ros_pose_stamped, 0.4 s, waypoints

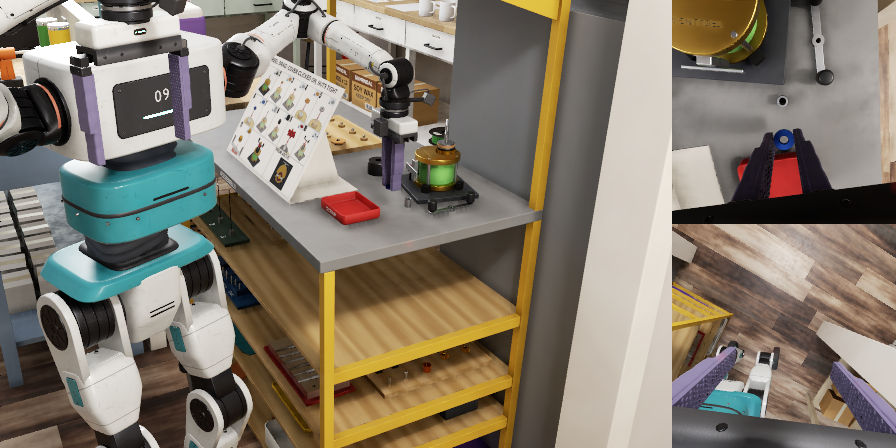R 385 -215 390, 0 0 -100, 0 -100 0, 128. L 245 539 68, 0 0 -100, 93 -36 0, 26. Base. Camera 1231 -768 727, -60 68 -43, 75 67 1
right_pose: {position: {x: 0.3847, y: -0.2145, z: 0.3905}, orientation: {x: -1.000, y: 0.000, z: 0.000, w: 0.000}}
right_gripper: {position: 0.1280}
left_pose: {position: {x: 0.2446, y: 0.5392, z: 0.0677}, orientation: {x: -0.823, y: -0.568, z: 0.000, w: 0.001}}
left_gripper: {position: 0.0258}
base: {forward: 0.0000, left: 0.0000, turn_left: 0.000}

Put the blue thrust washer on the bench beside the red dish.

right_pose: {position: {x: 0.3847, y: -0.2146, z: 0.3904}, orientation: {x: -1.000, y: 0.000, z: 0.000, w: 0.000}}
left_pose: {position: {x: 0.2452, y: 0.5396, z: 0.0404}, orientation: {x: -0.823, y: -0.567, z: 0.000, w: 0.001}}
left_gripper: {position: 0.0000}
